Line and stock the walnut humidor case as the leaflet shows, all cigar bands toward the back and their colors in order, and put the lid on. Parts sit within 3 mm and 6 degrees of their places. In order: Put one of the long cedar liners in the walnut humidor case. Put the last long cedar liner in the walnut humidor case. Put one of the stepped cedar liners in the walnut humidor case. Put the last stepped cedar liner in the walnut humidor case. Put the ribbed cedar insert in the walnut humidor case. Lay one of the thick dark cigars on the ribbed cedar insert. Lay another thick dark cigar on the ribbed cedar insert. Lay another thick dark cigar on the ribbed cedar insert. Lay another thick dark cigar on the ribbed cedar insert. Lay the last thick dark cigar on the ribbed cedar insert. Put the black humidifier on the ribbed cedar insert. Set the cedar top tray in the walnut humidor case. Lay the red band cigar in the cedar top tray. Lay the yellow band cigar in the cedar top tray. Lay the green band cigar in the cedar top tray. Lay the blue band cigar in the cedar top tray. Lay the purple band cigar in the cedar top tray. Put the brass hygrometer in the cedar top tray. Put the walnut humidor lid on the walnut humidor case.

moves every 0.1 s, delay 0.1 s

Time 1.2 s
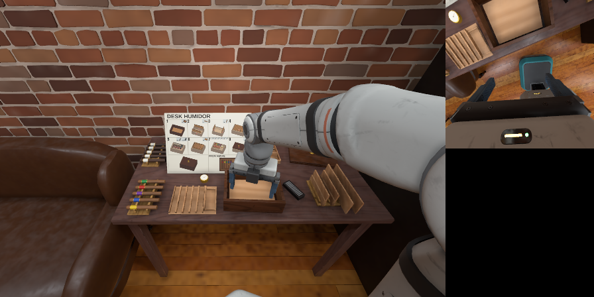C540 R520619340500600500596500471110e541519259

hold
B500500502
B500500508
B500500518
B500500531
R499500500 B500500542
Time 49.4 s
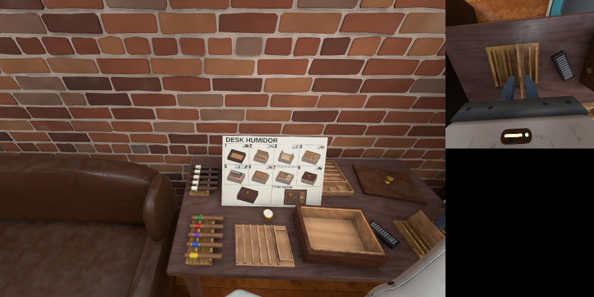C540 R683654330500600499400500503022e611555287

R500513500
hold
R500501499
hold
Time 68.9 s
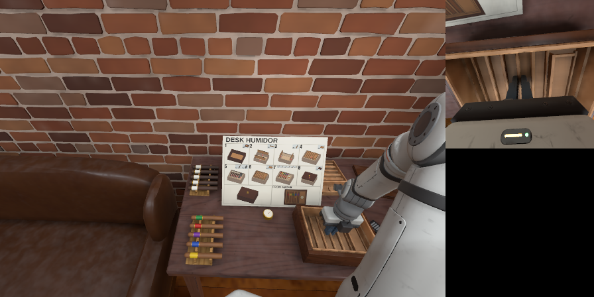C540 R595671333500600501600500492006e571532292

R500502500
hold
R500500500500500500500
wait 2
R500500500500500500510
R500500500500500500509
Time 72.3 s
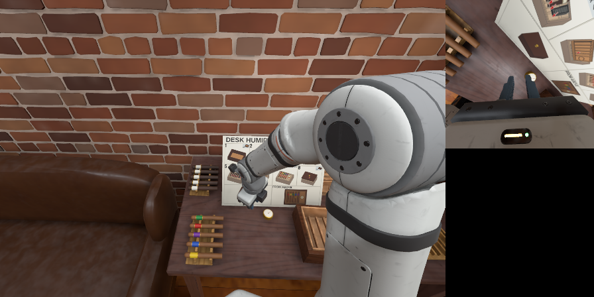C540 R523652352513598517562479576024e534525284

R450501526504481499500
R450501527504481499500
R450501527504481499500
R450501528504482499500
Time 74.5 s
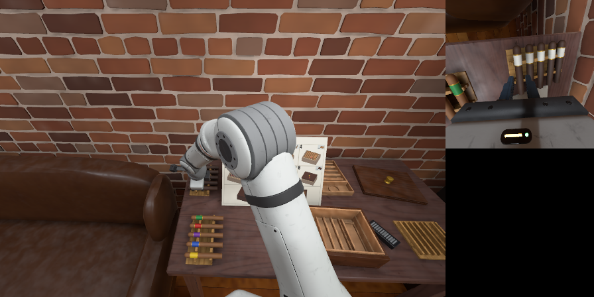C540 R474663381502594534503466594024e509543305

R500513504
R500512504
R500510504
R500508503
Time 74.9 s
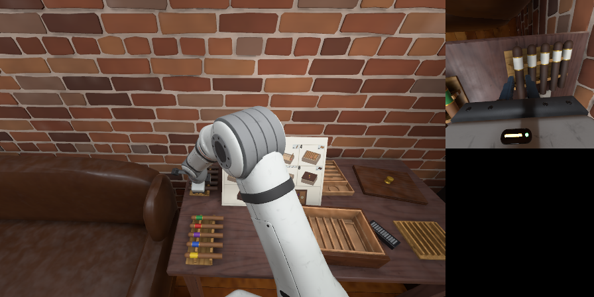C540 R475669383501594534502466594024e508547309

R500504502
hold
hold
R500500499500499500490
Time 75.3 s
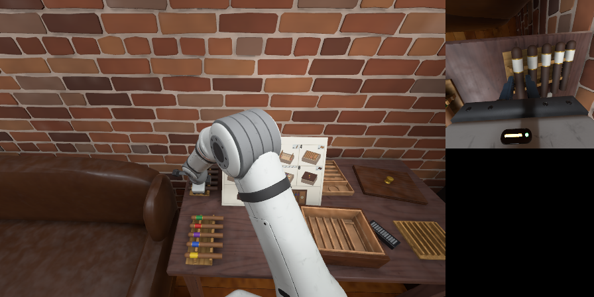C540 R474672384501594534503466594024e507548310

hold
R500500500
hold
hold
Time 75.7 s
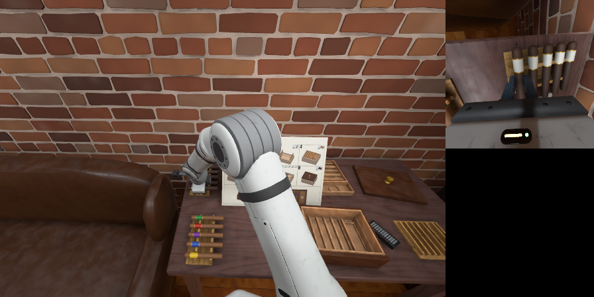C540 R474672384501594534502466594019e507548310

R500500500500500500494
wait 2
R500490498
R500479496
R500467496
R500461498
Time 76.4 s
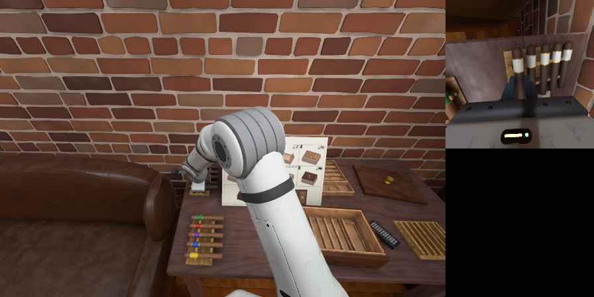C540 R474667383501594534502466594019e508546308

R500462497
R500469494
R500480486500501500500
R501490478
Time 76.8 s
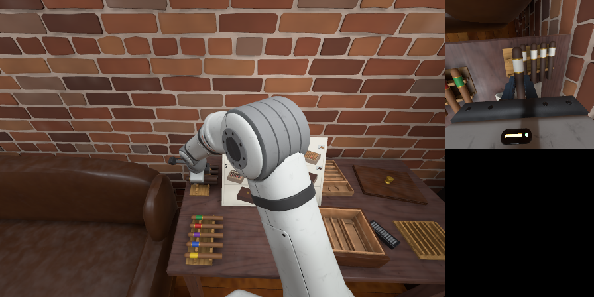C540 R474652382501594534502466594019e512538300

R508496476499503501500
R517499478498507502500
R530501480497513504500
R541501481496518505500
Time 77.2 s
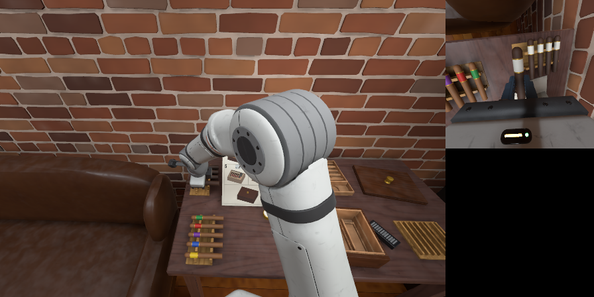C540 R478649372501594533508467594019e516533294

R548502481495520505500
R550502481494521505500
R550502480494521505500
R550501480495522505500
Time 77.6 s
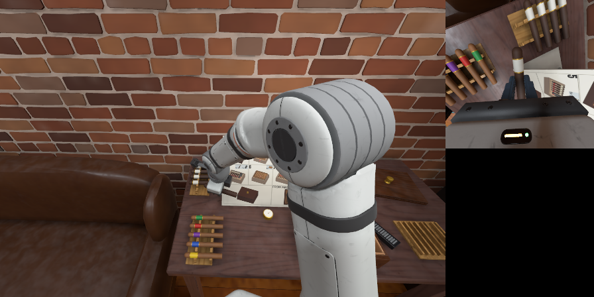C540 R498650364502597526537475590019e525528289

R549501480495522505500
R549502480494521505500
R550502480494521505500
R550501480495522505500
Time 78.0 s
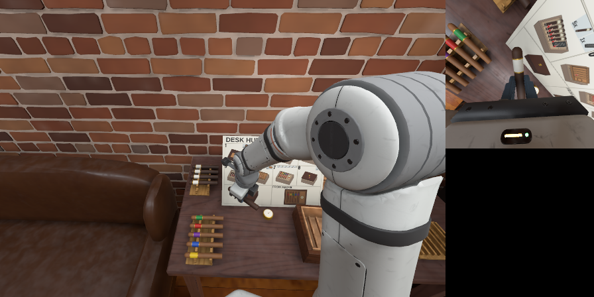C540 R519651355501598517565486574019e535525284

R549501480495521505500
R549501480495521505500
R549502481494521505500
R549502481494522505500
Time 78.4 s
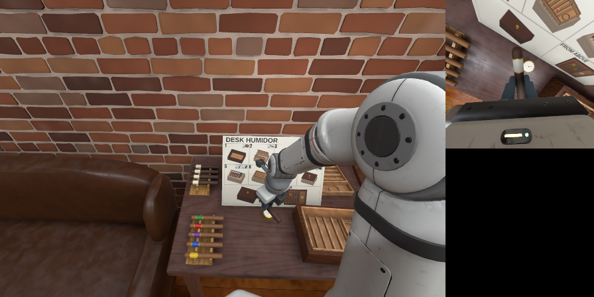C540 R541651347497599510587498550019e544523279

R549501481495522505500
R549501481495521505500
R548501481494520505500
R544501483495519505500
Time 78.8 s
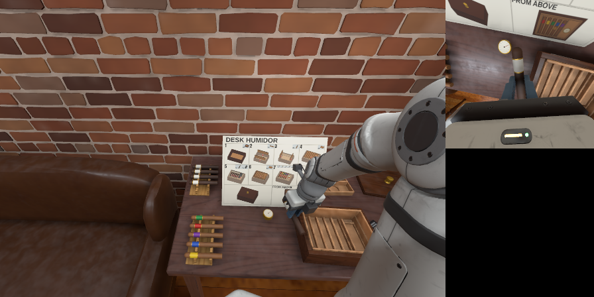C540 R562652338490599505598509519019e552523278

R535501487496515503500
R525501491497511502500
R515501495498506501500
R509500497499503500500
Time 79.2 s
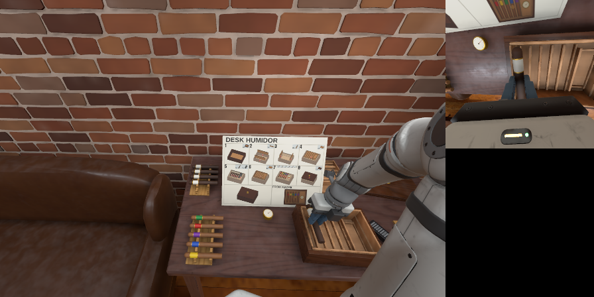C540 R577652332485599502599515495019e559523278

R504499499499501500500
R501500500
hold
hold
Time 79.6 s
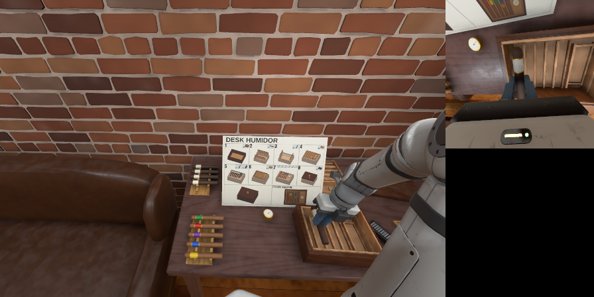C540 R580653332484599501598516493019e560524278

hold
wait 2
R500509500
R499519500
R499524501
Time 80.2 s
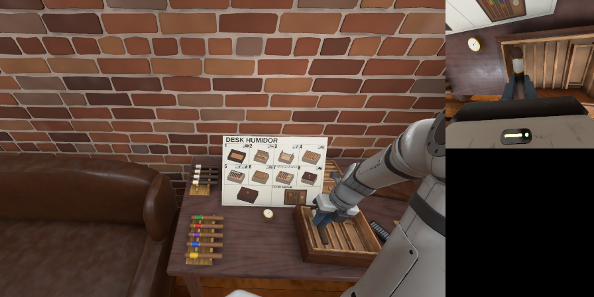C540 R580654332484599501598516493019e561524279

R499523500
R498520500
R498516500
R499511500
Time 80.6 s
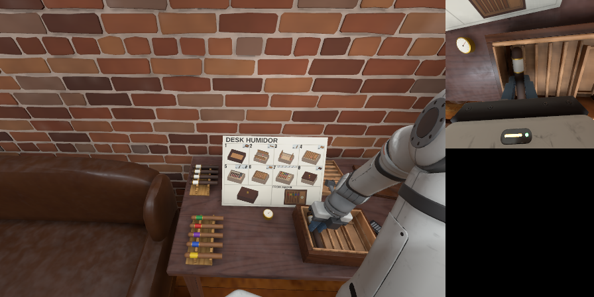C540 R579664332484599501598516493019e565528287

R499508500
R500505500
hold
hold
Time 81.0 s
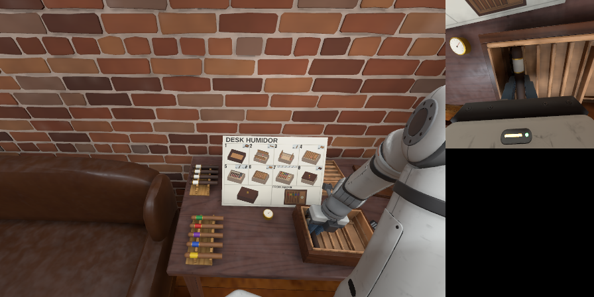C540 R579668332484599501598516493019e566530290

hold
R500499500500500500510
R500499500500500500503
hold
hold
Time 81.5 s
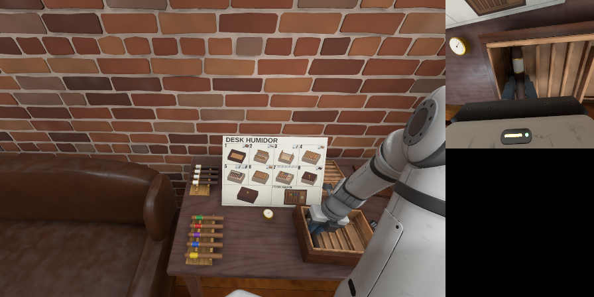C540 R579668332484599501598516493023e566530290

hold
hold
hold
R500499500
R501496500
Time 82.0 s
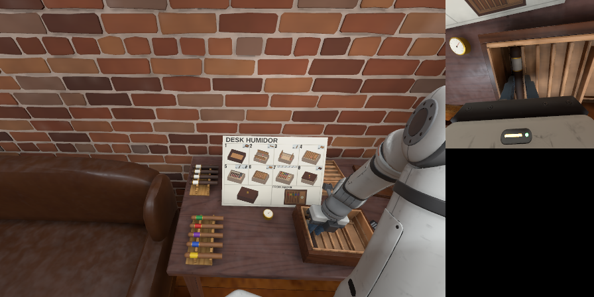C540 R579668332484599501598516493022e566530290

R501490500
R501483499
R501473500
R499467500
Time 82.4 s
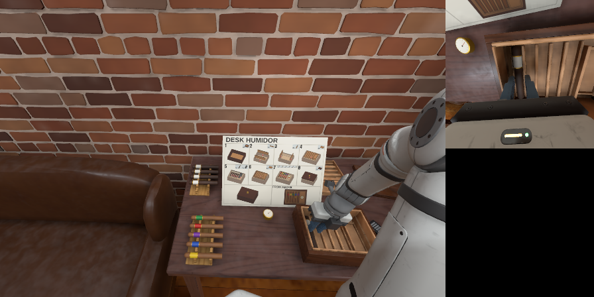C540 R579662332484599501598516492022e565528286

R494471502501497499500
R487481504501494498503
R475491509502489497500
R464498514504484495500
